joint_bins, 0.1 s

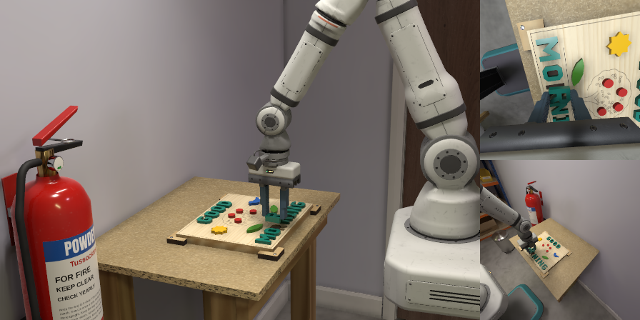R joints -2 17 133 0 30 -78, 434 13 58, 1 0 -100, 99 -17 1, 35. Torso joints 502. Base. Camera 92 1282 579, 30 -91 -29, -95 -31 -3

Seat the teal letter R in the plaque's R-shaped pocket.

127 128 130 126 125 128 0 128 128 128 128
